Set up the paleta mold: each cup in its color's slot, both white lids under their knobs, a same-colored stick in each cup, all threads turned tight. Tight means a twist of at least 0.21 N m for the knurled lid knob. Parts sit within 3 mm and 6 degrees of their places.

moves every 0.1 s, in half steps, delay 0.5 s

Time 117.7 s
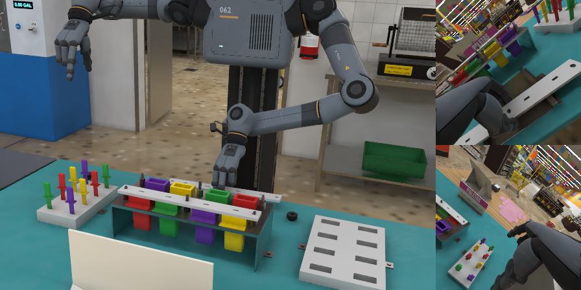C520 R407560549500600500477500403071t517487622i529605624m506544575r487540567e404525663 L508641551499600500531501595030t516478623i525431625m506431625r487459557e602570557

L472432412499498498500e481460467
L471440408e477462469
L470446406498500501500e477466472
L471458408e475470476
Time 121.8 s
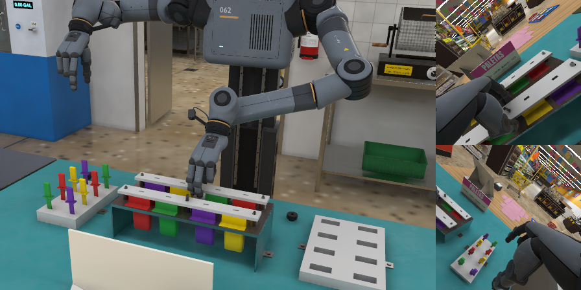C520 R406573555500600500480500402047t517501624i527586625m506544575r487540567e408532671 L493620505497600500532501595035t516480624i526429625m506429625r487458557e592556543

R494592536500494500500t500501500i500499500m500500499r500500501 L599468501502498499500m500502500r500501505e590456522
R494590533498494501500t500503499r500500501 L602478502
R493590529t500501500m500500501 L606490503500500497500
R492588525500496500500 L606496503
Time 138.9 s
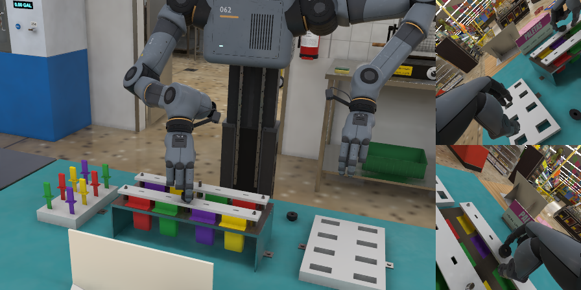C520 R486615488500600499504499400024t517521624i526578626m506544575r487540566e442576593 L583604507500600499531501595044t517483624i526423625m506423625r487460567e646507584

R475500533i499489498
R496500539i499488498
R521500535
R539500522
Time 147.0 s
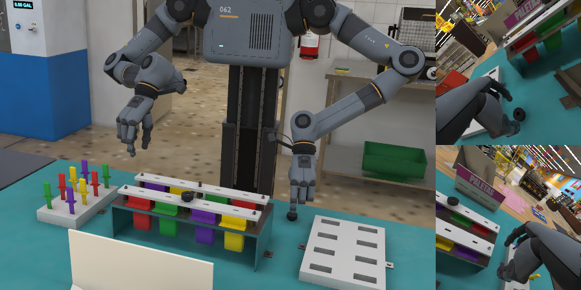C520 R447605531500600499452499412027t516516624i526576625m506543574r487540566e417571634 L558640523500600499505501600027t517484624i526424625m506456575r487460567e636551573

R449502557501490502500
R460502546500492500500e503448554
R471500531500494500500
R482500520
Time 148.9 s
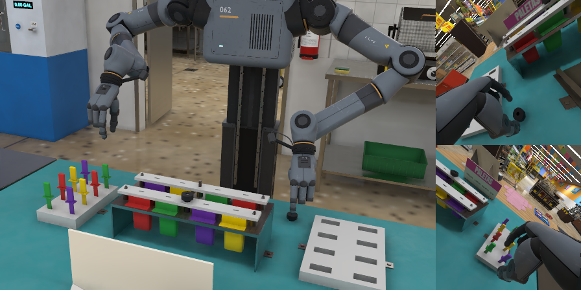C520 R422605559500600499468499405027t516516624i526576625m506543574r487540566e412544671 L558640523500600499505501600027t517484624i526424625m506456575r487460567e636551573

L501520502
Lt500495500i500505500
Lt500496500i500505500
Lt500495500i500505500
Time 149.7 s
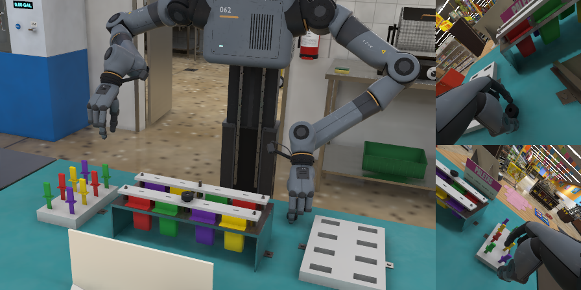C520 R422605559500600499468499405027t516516624i526576625m506543574r487540566e412544671 L557648523500600499505501600018t517477624i526430625m506456575r487460567e634556574

Lt501487496i499513496
Lm500500497r500500497
L499488498t503487497i499513496m500500497r500500497
L497470500m500500497r500500497e506480492
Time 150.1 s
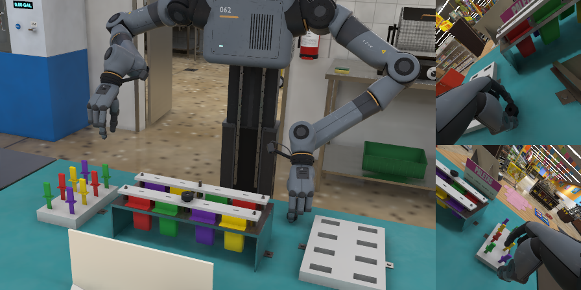C520 R422605559500600499468499405027t516516624i526576625m506543574r487540566e412544671 L557648523500600499505501600014t517475624i525433625m506456575r487460567e634556574

L490444498m500500497r500500497
L481424495500498500500
L461416488m500500497r500500497
L443420484500498500500
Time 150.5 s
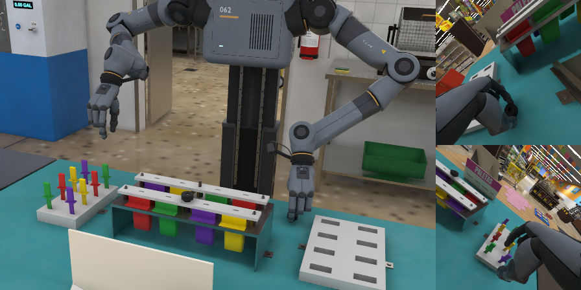C520 R422605559500600499468499405027t516516624i526576625m506543574r487540566e412544671 L557646523500600499505501600012t516473623i525434625m506456571r487460563e634556574

L427428480500498500500m500500497r500499498e460510455
L419438476500496500500e448516447
L412448474
L409456474500496497500m500499498r500499499
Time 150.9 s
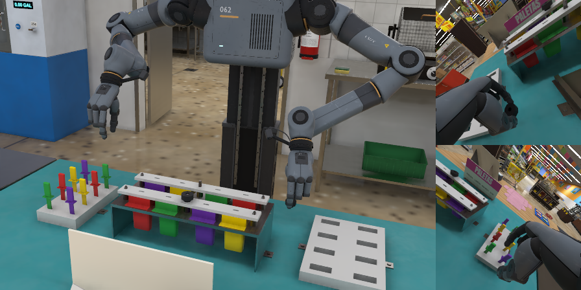C520 R422605560500600499468499405027t516516624i526576625m506543574r487540566e412544671 L553633522499600499504501600012t516473623i525434625m506456568r487460560e635550571

L406462474
L405464472500496500500
L405468472e411514454
L406470474498496501500e409506458
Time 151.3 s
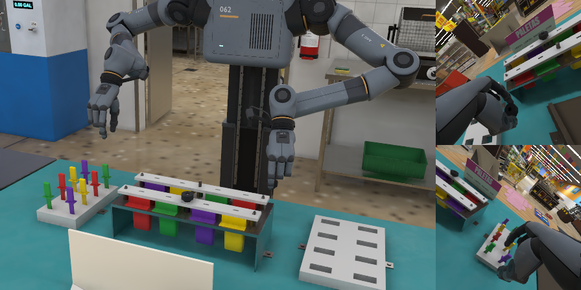C520 R422605559500600499468499405027t516516624i526576625m506543574r487540566e412544671 L536619517499600499502501600012t516473623i525434625m506456565r487459558e625554561

L410476475e409504468
L416482476500498500500e413502476
L429494480500498500500e426500483
L446506485
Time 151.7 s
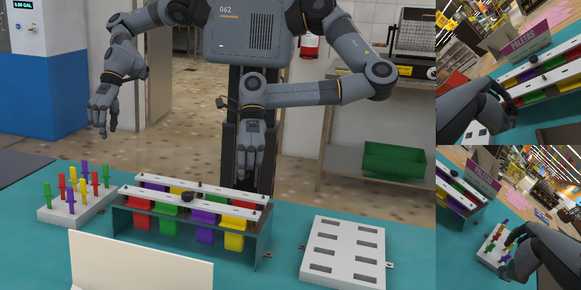C520 R422605559500600499468499405027t516516624i526576625m506543574r487540566e412544671 L516611511500600500500500600012t516473623i525434625m506455563r487458557e606559551

L470516491498498501500
L489520496
L500514500
hold
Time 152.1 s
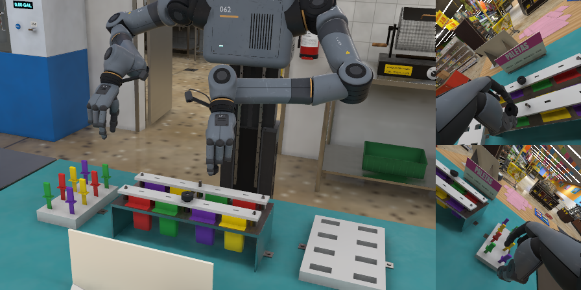C520 R422606559500600499468499405027t516516624i526576625m506543574r487540566e412544671 L498608507500600500498500600012t516473623i525434625m506455563r487458557e588560545

hold
hold
hold
L501502502
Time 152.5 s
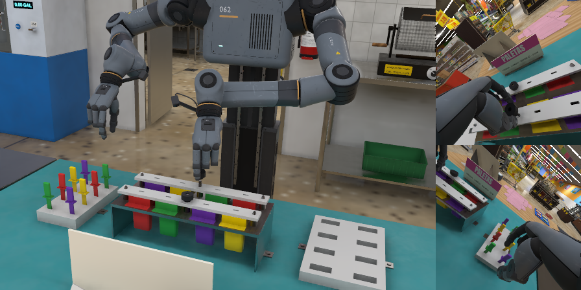C520 R422605559500600499468499405027t516516624i526576625m506543574r487540566e412544671 L493611505500600499497501600012t516473623i525434625m506455563r487458557e583561545

L501506504499500498500
L501508504
L501510502
L500510500
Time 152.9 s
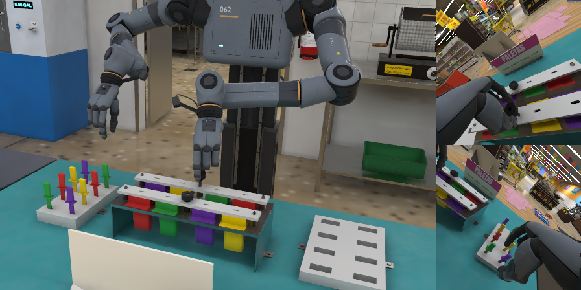C520 R422606559500600499468499405027t516516624i526576625m506543574r487540566e412544671 L494611505500600499497501600012t516473623i525434625m506455563r487458557e584561545

L500512500
L500510500
L500510500
L498508501
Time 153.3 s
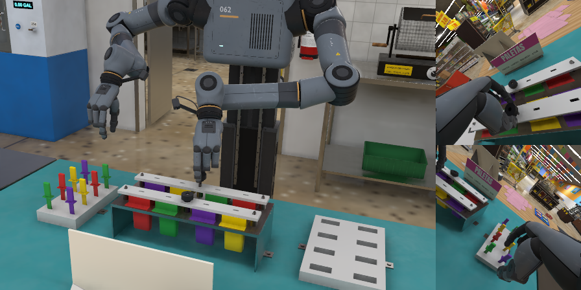C520 R422605559500600499468499405027t516516624i526576625m506543574r487540566e412544671 L494613506501600498497502600012t516473623i525434625m506455563r487458557e584562546

L500504503
L500500500
L500500500
hold
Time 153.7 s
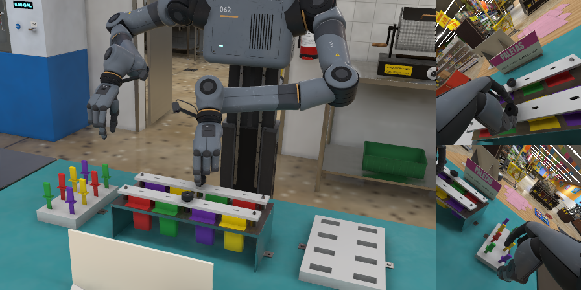C520 R422605559500600499468499405027t516516624i526576625m506543574r487540566e412544671 L494615506501600499497501600012t517473623i525434625m506455563r487458557e583562546

hold
hold
hold
Lt503491498i499510497r500499500
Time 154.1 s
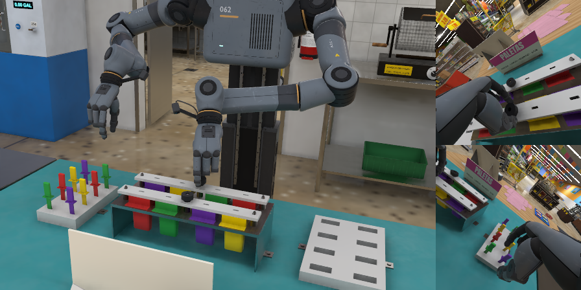C520 R422605559500600499468499405027t516516624i526576625m506543574r487540566e412544671 L494615506501600498497502600013t517474623i525433625m506455563r486457557e583562546

Lt501497499i500504499r500499500
L500500503t500501500i500499500r500501500
Lt500501500i500499500r500501500
Lt500502500i500499500
L500500500t500502500i500498500
Lt500504500i500497500
Li500497500
Li500499500m500501504r500501503
Li500499500m500502507r500501505
Lt500501500m500502507r500501505
Lm500500506r500500506
L501498502m500499505r500500505
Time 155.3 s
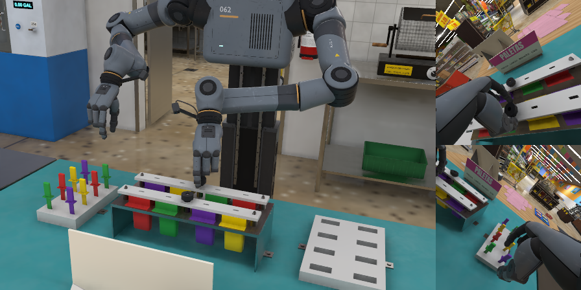C520 R422605559500600499468499405027t516516624i526576625m506543574r487540566e412544671 L494615506501600499497501600020t517478623i526429625m506455563r487458557e583562546

L506496511
L508496519
L492498522
L476500525
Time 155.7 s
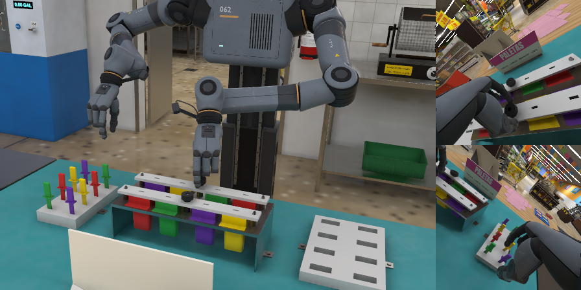C520 R422605559500600499468499405027t516516624i526576625m506543574r487540566e412544671 L494615506501600499497501600020t516479623i526428625m506457571r487460563e583562546

L475500533i499506499
L490500539i499509499
L515500537i499511499
L538500528i499512499
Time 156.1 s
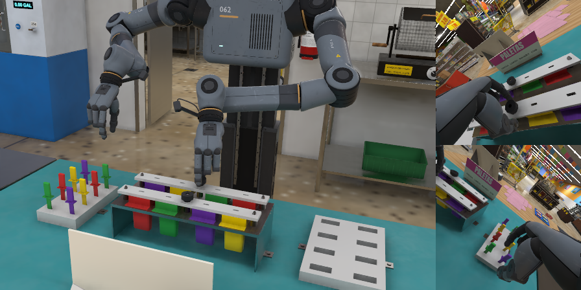C520 R422606559500600499468499405027t516516624i526576625m506543574r487540566e412544671 L494615508501600498497502600023t516479623i526423625m506456575r487459566e584563547

L552500507e542496501
L548502486i500501500
L527502470i500497500
L505502465i500495500
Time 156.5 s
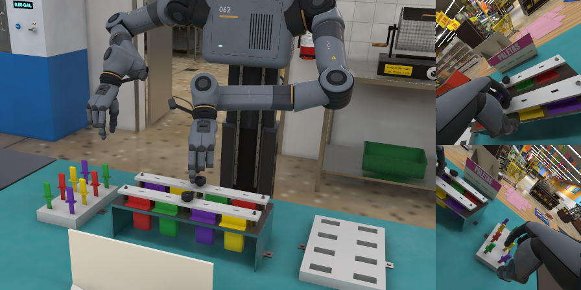C520 R422606559501600499467499405027t516516624i526576625m506543574r487540566e412544672 L491615515500600499498501600022t516479623i526426625m506456575r487459566e582565548

L480500470
L464500478i500493501
L454500494500502500500i500494501
L447500515i500498501
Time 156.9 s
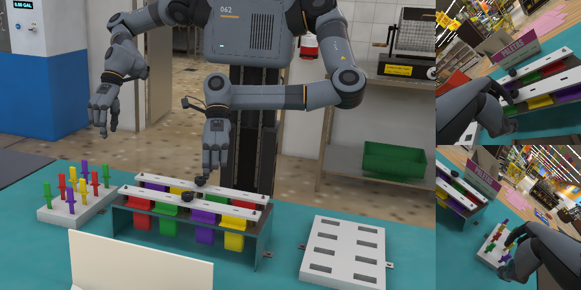C520 R423605559500600499468499405027t516516624i526576625m506543574r487540566e412544671 L500615513500600499497501600018t516479623i525434624m506456575r487459566e590564548

R497500503 L463500533e474502500
R497500505 L487500541i499507500
L516498539i499508499
R506498501 L537500526i499510499
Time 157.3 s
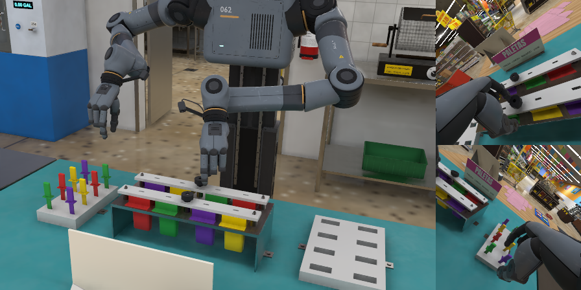C520 R423605559500600499468499405027t516516624i526576625m506543574r487540566e412544671 L496615508501600498496502600023t516479623i526423625m506456575r487459566e585564547

L551502505i499508499
R505498496 L553504485
R503500495 L534504469
L509502461i500496500
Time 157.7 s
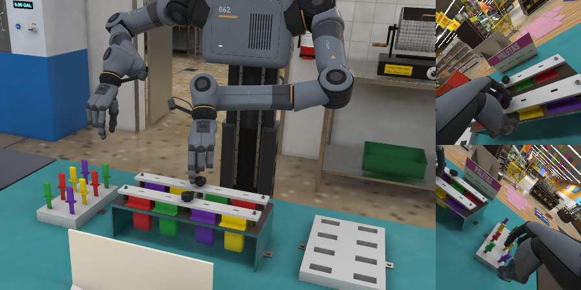C520 R422606560501600499467499405027t516516624i526576625m506543574r487540566e412544672 L491615515500600498498502600023t516479623i526423626m506456575r487459566e582565548

R497502500 L482500468i500496500
L462500479i500493501e464492488
R497500503 L451500496i500494501e456496490
L447500517i500498500e456502497
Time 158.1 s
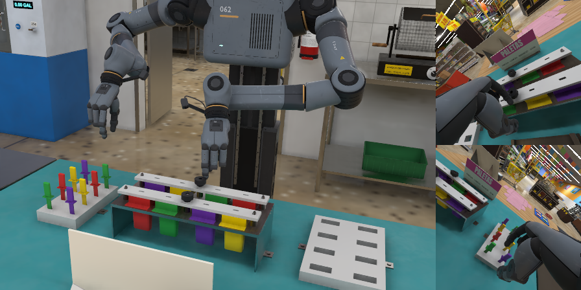C520 R423605559500600499468499405027t516516624i526576625m506543574r487540566e412544671 L500615514500600498497502600019t516480623i525433624m506456575r487459566e590564549

R495500504 L463502533i500503500
L486500543i499506500
L516500539i499508499
R504498499 L538500528i499509499
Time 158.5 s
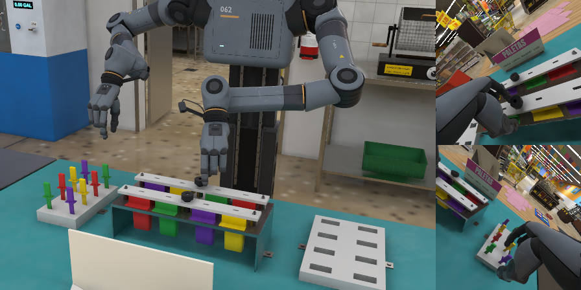C520 R423605559500600499468499405027t516516624i526576625m506543574r487540566e412544671 L494615509501600498496502600024t516479623i526422625m506456575r487459566e585563547

L552500506i499508499
R505498496 L553502485
R505500496 L534504469i500498500
L508502465i500497500e504488492
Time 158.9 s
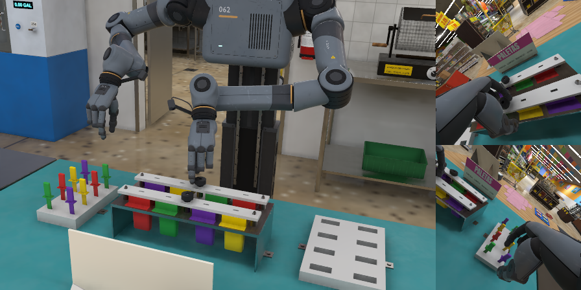C520 R422606560501600499467499405027t516516624i526576625m506543574r487540566e412544672 L491615516500600498498502600022t516479623i526426625m506456575r487459566e582565548

L480500470i500497500e480488488
R495500504 L462500479i500496501
R497500503 L452500498i500496501
L447500517i500499500
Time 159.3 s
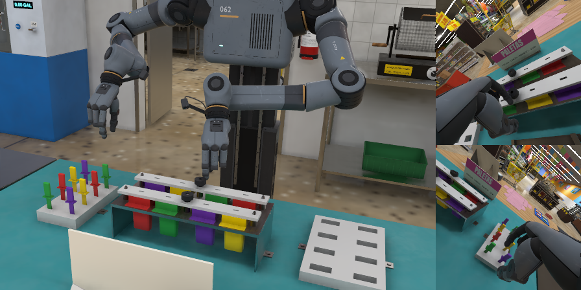C520 R423605559500600499468499405027t516516624i526576625m506543574r487540566e412544671 L500615514500600498497502600019t516479623i525432624m506456575r487459566e590564549

R494502502 L463500533
L486500543i499507500
R501498504 L514500540i499508500
R506496501 L538500528i499509499
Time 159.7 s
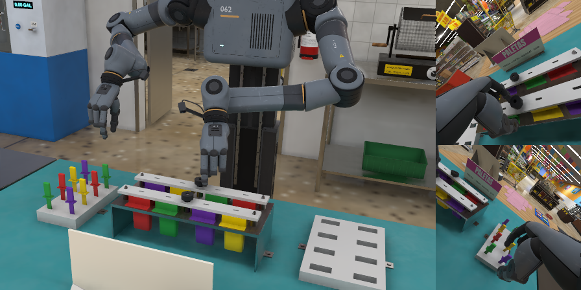C520 R423605559500600499468499405027t516516624i526576625m506543574r487540566e412544671 L496615508501600498496502600023t516479623i526423625m506456575r487459566e585563547

L552500506i499507499e545496502
R506498498 L551502486e543490498
R505500496 L533504470
L508504465i500497500
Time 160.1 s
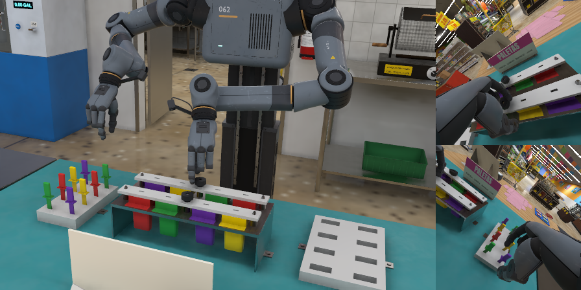C520 R421606560501600499467499405027t516516624i526576625m506543574r487540566e412544672 L491615515500600498498502600023t516479623i526425626m506456575r487459566e582565548

L482500468i500496500
L462498479
R497500503 L452500498i500494501
L447500517
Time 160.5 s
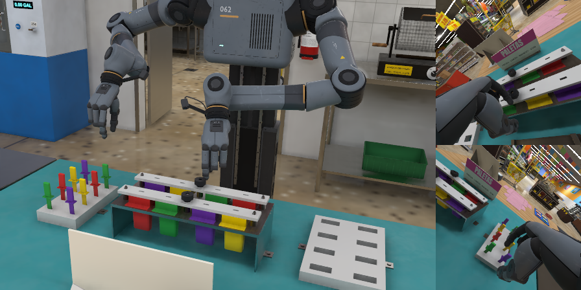C520 R423605559500600499468499405027t516516624i526576625m506543574r487540566e412544671 L500615514500600498497502600019t516480623i525432625m506456575r487459566e590564548

L463500533
R495500504 L486500543i499507500e494504502
L514500540i499508499
R506498501 L538500528i499509499
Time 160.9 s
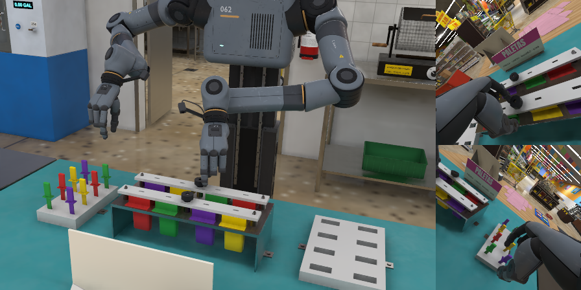C520 R423605559500600499468499405027t516516624i526576625m506543574r487540566e412544671 L496615508501600498496502600023t516479623i526423625m506456575r487459566e585563547

L552500507i499507499
L551502486
L533504470
L508502465i500497500
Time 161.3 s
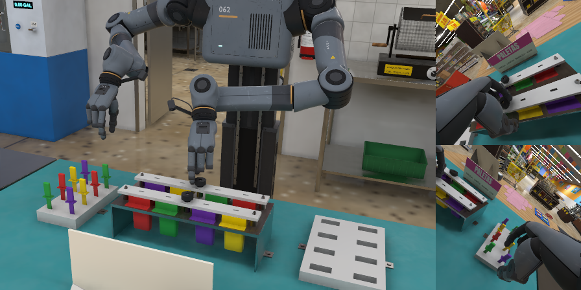C520 R421606560501600499467499405027t516516624i526576625m506543574r487540566e412544672 L491615516500600498498502600022t516479623i526427625m506456575r487459566e582564548

L482500468i500496500
L465500479i500495501
L468498490i500494501
R496500501 L476500502i500498501
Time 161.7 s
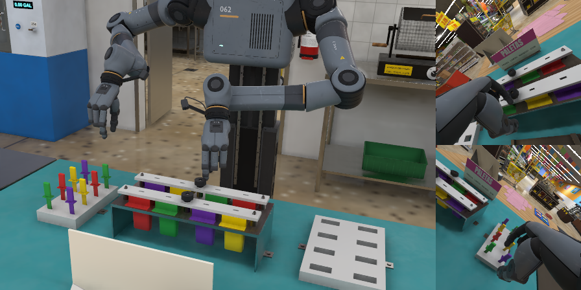C520 R423605559500600499468499405027t516516624i526576625m506543574r487540566e412544671 L500616513500600498497502600019t516480623i525432624m506456575r487459566e590564549

hold
Li500503500
Li499505499
R503500500 L501500504i499506499e502494496
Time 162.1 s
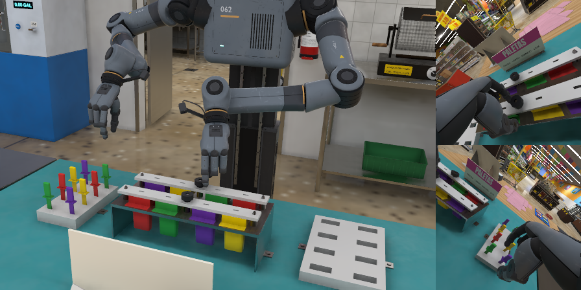C520 R423605559500600499468499405027t516516624i526576625m506543574r487540566e412544671 L497615508501600499496501600022t516479623i526425625m506456575r487459566e586563548

L497500505i499507499
L482500512i499508499
L467500522i499508499
L471500534i499509498
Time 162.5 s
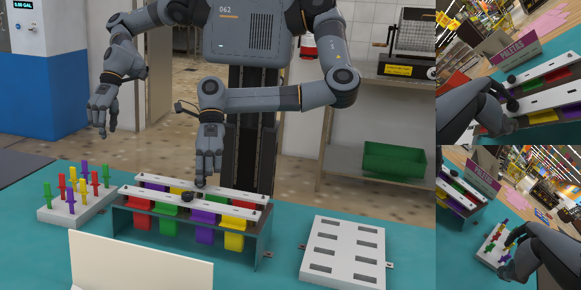C520 R422605560500600499468499405027t516516624i526576625m506543574r487540566e412544672 L495615508501600498497502600023t516479623i526423626m506456575r487459566e585564547

L489500543i499511498
L517500540
L538500528i499509499
L548500508i500503500
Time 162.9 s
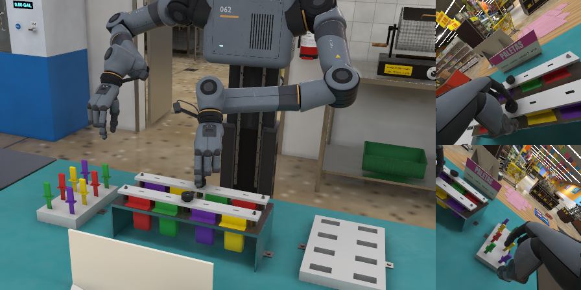C520 R422606559500600499468499405027t516516624i526576625m506543574r487540566e412544672 L491616510501600498497502600023t516479623i526423625m506456575r487459566e582563547

R503498497 L544502487i500498501e538490500
L524502473i500494501e523486494
L502500467
L480500470i500494501
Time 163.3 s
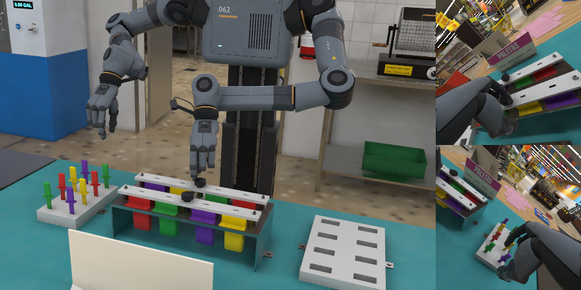C520 R422605560500600499467499405027t516516624i526576625m506543574r487540566e412544672 L495615517501600498497502600018t516479623i525435624m506456575r487459566e585565548

L464500478i500495501
L452500495i501492501
R494504499 L439500511i501488501
R486508499 L437500528i501487502
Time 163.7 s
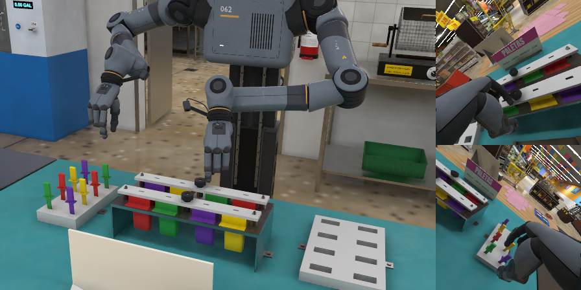C520 R423605559500600499468499405027t516516624i526576625m506543574r487540566e412544671 L500616512501600498497502600019t516479623i525432624m506456575r487459566e590563548

R480508501 L440498541501508504500i501489501
R480506504500502497500 L465498546i500501500e503504503
L504500540i499514500e527500501
R504496505 L542498520i498518500
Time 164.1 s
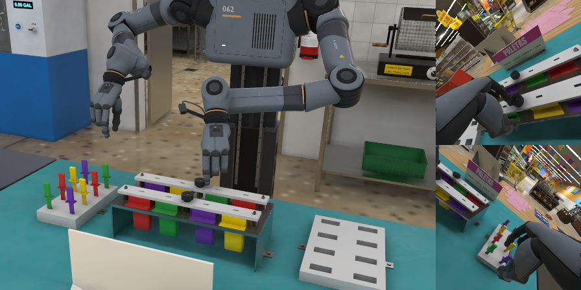C520 R425604559499600499468499405027t516516624i526576625m506543574r487540566e412544671 L499616509503600498493502600019t516479623i525432624m506456575r487459566e584564548

R517492499500498503500 L558498501i497525499
R519494497 L556500482502498499500i497533499
R516494500498498501500 L542504475i496537497
L504502473i497535495
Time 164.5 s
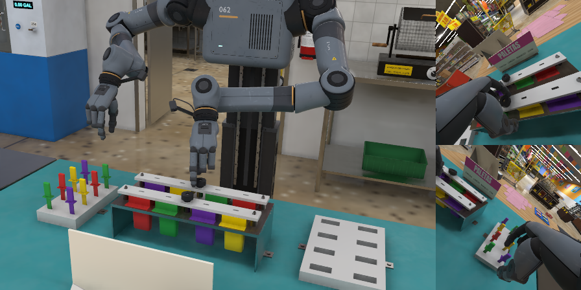C520 R420606560501600499466500406027t516516624i526576625m506543574r487540566e412544673 L491616515501600498497502600032t516479623i528406625m506456575r487459566e583565548

R501498504 L465498467501496502500i498522495
R490504503 L457498473500498500500i499509498
R486506501 L461496490i500501500
R489502506500502500500 L474498506500504503500i500499500
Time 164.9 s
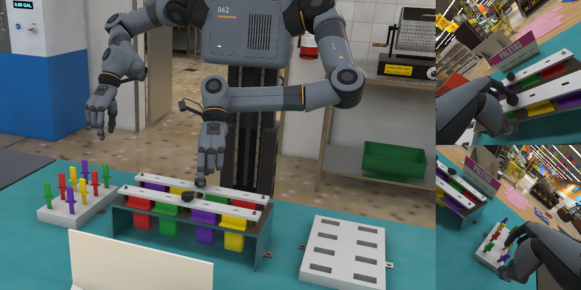C520 R423606559500600499468499405027t516516624i526576625m506543574r487540566e412545671 L500616510501600498498502600023t516480623i526425625m506456575r487459566e590563548

R496498508500502500500 L484498513i500498500e495496497
Li500498500
L502498506i500498501
R502500496 L504500502i500498501
